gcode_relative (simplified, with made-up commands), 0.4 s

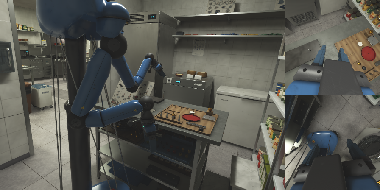R 269 -215 918, 15 0 -99, 8 -100 1, 94. L 542 529 1172, 66 21 -73, 24 -97 -6, 44. Base. Camera 74 -943 1383, 18 95 -26, 98 -18 5

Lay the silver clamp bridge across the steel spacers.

T2 G91 G1 X38.2 Y-89.8 Z-3.8 A0.5 B0.7 C-9.9 S44.5
